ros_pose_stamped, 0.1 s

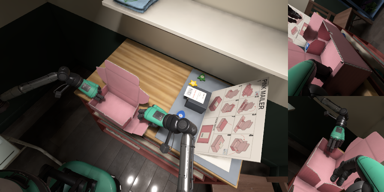R 489 -329 998, 10 25 -96, 26 93 27, 34, tips 15 22 125, 24 71 125, 6 71 125, -10 40 66, -21 39 60. L 573 -12 887, 33 -14 -93, 25 97 -5, 3, tips 14 -44 121, 23 -62 124, 5 -63 123, -10 -43 56, -22 -41 51. Base. Camera 250 -365 1640, 49 12 -87, 33 -94 6
right_pose: {position: {x: 0.4895, y: -0.3288, z: 0.9982}, orientation: {x: 0.138, y: 0.981, z: 0.134, w: 0.032}}
right_gripper: {position: 0.0343}
right_thumb: {thumb_x: 0.0152, thumb_y: 0.0219, thumb_z: 0.1247}
right_index: {index_x: 0.0239, index_y: 0.0710, index_z: 0.1253}
right_middle: {middle_x: 0.0064, middle_y: 0.0715, middle_z: 0.1255}
right_ring: {ring_x: -0.0097, ring_y: 0.0402, ring_z: 0.0659}
right_little: {little_x: -0.0214, little_y: 0.0386, little_z: 0.0598}
left_pose: {position: {x: 0.5727, y: -0.0116, z: 0.8865}, orientation: {x: 0.117, y: 0.976, z: -0.049, w: 0.176}}
left_gripper: {position: 0.0032}
left_thumb: {thumb_x: 0.0136, thumb_y: -0.0444, thumb_z: 0.1214}
left_index: {index_x: 0.0228, index_y: -0.0625, index_z: 0.1239}
left_middle: {middle_x: 0.0052, middle_y: -0.0627, middle_z: 0.1232}
left_ring: {ring_x: -0.0100, ring_y: -0.0429, ring_z: 0.0560}
left_little: {little_x: -0.0218, little_y: -0.0414, little_z: 0.0507}
base: {forward: 0.0000, left: 0.0000, turn_left: 0.000}

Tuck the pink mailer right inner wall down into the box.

right_pose: {position: {x: 0.4789, y: -0.3756, z: 0.9821}, orientation: {x: 0.134, y: 0.977, z: 0.162, w: 0.026}}
right_gripper: {position: 0.0338}
right_thumb: {thumb_x: 0.0152, thumb_y: 0.0221, thumb_z: 0.1248}
right_index: {index_x: 0.0241, index_y: 0.0707, index_z: 0.1254}
right_middle: {middle_x: 0.0063, middle_y: 0.0722, middle_z: 0.1253}
right_ring: {ring_x: -0.0098, ring_y: 0.0401, ring_z: 0.0655}
right_little: {little_x: -0.0212, little_y: 0.0386, little_z: 0.0596}
left_pose: {position: {x: 0.5726, y: -0.0115, z: 0.8770}, orientation: {x: 0.118, y: 0.977, z: -0.044, w: 0.171}}
left_gripper: {position: 0.0005}
left_thumb: {thumb_x: 0.0186, thumb_y: -0.0714, thumb_z: 0.1064}
left_index: {index_x: 0.0211, index_y: -0.0494, index_z: 0.1193}
left_middle: {middle_x: 0.0051, middle_y: -0.0496, middle_z: 0.1180}
left_ring: {ring_x: -0.0104, ring_y: -0.0423, ring_z: 0.0562}
left_little: {little_x: -0.0214, little_y: -0.0414, little_z: 0.0507}
base: {forward: 0.0000, left: -0.0001, turn_left: 0.000}
